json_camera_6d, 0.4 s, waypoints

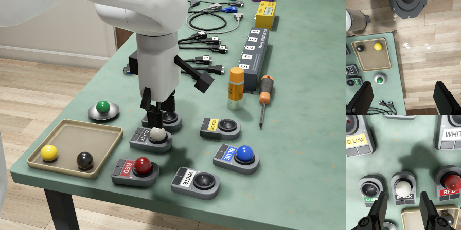R -23 -11 843, 4 82 57, -40 53 -75, 51. L -370 -156 743, 3 82 57, -92 -20 34, 89. Camera 1364, -3 -82 -57
{"right": {"position": [-0.023, -0.011, 0.843], "rotation": [0.918, 0.198, -0.344, -0.395, 0.533, -0.748], "gripper": 0.051}, "left": {"position": [-0.370, -0.156, 0.743], "rotation": [-0.396, 0.531, -0.749, -0.918, -0.203, 0.342], "gripper": 0.089}}

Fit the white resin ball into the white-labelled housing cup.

{"right": {"position": [-0.033, -0.006, 0.851], "rotation": [0.918, 0.202, -0.342, -0.396, 0.532, -0.748], "gripper": 0.052}, "left": {"position": [-0.370, -0.156, 0.743], "rotation": [-0.396, 0.531, -0.749, -0.918, -0.203, 0.342], "gripper": 0.089}}
